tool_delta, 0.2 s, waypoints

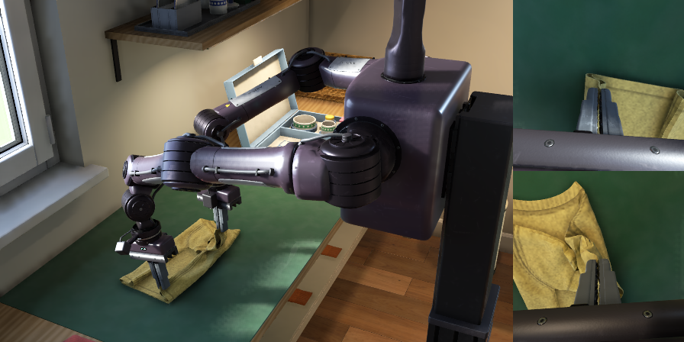R -111 884 1388, 5 100 -3, 80 -5 -60, 2. L -242 910 1187, 20 97 -12, -83 23 51, 2. Base. Camera 954, -1 46 89, 100 2 0

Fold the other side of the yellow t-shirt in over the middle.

R498477506500500500498 L501510501500500500498 B500500500
